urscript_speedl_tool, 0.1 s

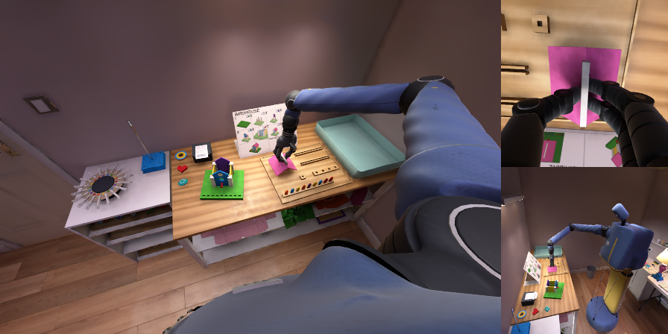R 193 795 733, 0 100 0, -95 0 -31, 4, tips 0 -14 177, 15 12 178, -15 13 178. Base. Head -22 50. Camera 911, 0 77 64, 100 0 0

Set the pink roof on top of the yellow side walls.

speedl(in_tool([-0.011, 0.188, -0.195, -0.01, -0.02, 0.20]), a=5)
rq_move(255)
set_thumb([0.000, 0.000, 0.000])
set_index([0.000, 0.000, 0.000])
set_middle([0.000, 0.000, 0.000])
set_base([0.000, 0.000, 0.00])
set_head([0.00, 0.00])
